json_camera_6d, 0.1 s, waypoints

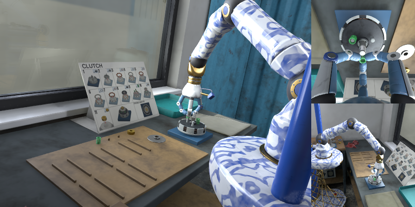R 144 54 1144, -13 95 28, -91 -1 -41, 12, tips 0 -15 132, 12 6 132, -12 6 132. Base. Camera 426, 13 -96 -27
{"arm": {"position": [0.144, 0.054, 1.144], "rotation": [0.383, 0.307, -0.871, -0.914, -0.010, -0.405], "gripper": 0.012, "thumb": [0.000, -0.015, 0.132], "index": [0.012, 0.006, 0.132], "middle": [-0.012, 0.006, 0.132]}, "base": [0.000, 0.000, 0.000]}

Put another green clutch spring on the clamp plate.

{"arm": {"position": [0.143, 0.059, 1.146], "rotation": [0.384, 0.299, -0.873, -0.914, -0.009, -0.405], "gripper": 0.000, "thumb": [0.000, -0.013, 0.131], "index": [0.007, 0.004, 0.129], "middle": [-0.006, 0.004, 0.129]}, "base": [0.000, 0.000, 0.000]}
